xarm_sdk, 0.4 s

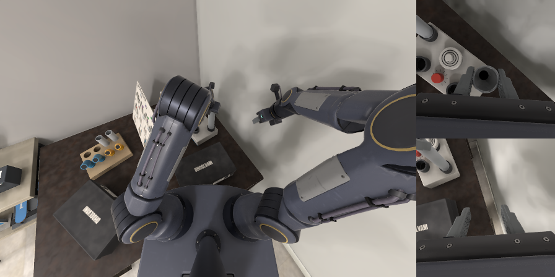R 451 -247 336, 40 13 -91, 30 -95 0, 53. L 597 -22 237, 43 -18 -88, -38 -93 0, 39. Base. Head 0 59. Camera 39 -1 847, 52 0 -86, 0 -100 0
right.set_servo_cartesian([450.8, -247.4, 336.1, -180.0, -25.1, 17.6])
right.set_gripper_position(407)
left.set_servo_cartesian([597.2, -22.2, 237.5, -179.8, -27.9, -22.4])
left.set_gripper_position(301)
base.move(0.0, 0.0, 0.0)
head.move(0.1, 58.9)

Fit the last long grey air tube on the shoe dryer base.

right.set_servo_cartesian([451.4, -247.5, 336.3, -180.0, -25.1, 17.6])
left.set_servo_cartesian([598.1, -21.7, 238.1, -180.0, -27.3, -22.3])
left.set_gripper_position(430)
base.move(0.3, 0.0, 0.0)
